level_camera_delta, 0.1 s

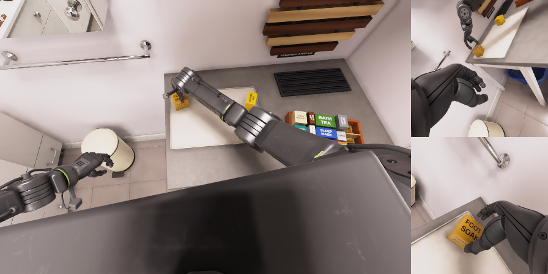R -116 643 493, 0 100 0, -41 0 91, 66, tips 13 0 105, 20 78 106, 6 78 106, -8 34 55, -18 33 50. L -331 589 148, 4 99 9, -44 10 -89, 12, tips 13 -26 105, 20 -52 105, 6 -51 105, -9 -34 56, -18 -33 50. Base. Head -12 66. Camera 730, 0 91 41, 100 0 0

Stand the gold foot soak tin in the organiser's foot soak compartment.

R499504500500500500501t500500500i500500500m500500500r500499500l500500500 L500500500500500500499t500500500i500500500m500500499r500500500l500500500 B500500500 E500500
